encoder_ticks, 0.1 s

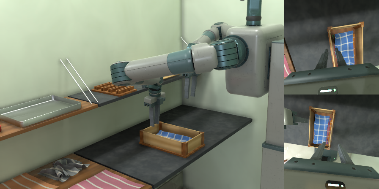R joints 94 33 -104 132 -100 76 -79, 449 -104 281, 7 6 -100, -1 -100 -6, 54. L joints 79 30 -104 110 69 -71 84, 547 97 156, 9 -6 -99, -1 -100 6, 30. Torso joints 816. Base. Camera -551 1476 816, 63 -73 -27, -77 -64 -4
3119,2428,860,3553,905,2916,1145,54,2946,2394,867,3298,2831,1235,3002,30,816,0,0,2048

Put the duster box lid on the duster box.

3184,2446,898,3486,1025,2949,1041,56,2945,2485,863,3357,2830,1281,2973,30,816,0,0,2048
